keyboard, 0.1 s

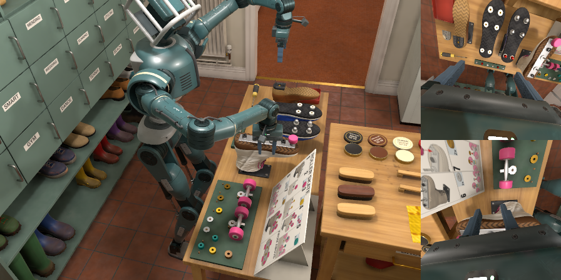R 152 1039 1093, 0 100 0, -99 0 11, 42. L 253 823 1474, 0 100 0, -27 0 -96, 110. Base. Camera 1257, -4 66 75, 100 7 0

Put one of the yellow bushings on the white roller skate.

R> a18 f11 s11 q8
